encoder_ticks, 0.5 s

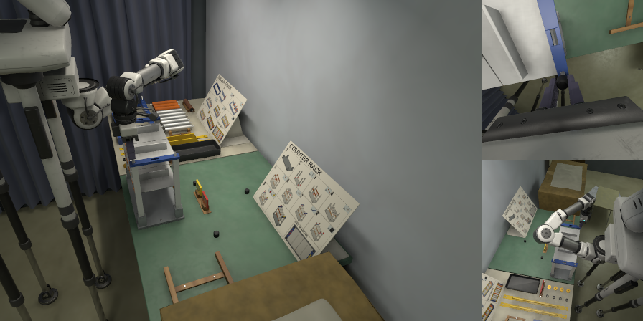R joints -12 111 64 136 57 91 -130, 363 -258 327, 0 -1 -100, 2 -100 1, 20. Torso joints 677. Base. Camera 310 -1211 908, 36 76 -55, 92 -39 6
1907,3316,2771,3599,2694,3084,564,20,677,0,0,2048

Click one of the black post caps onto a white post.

1907,3310,2793,3607,2713,3073,566,0,677,0,0,2048
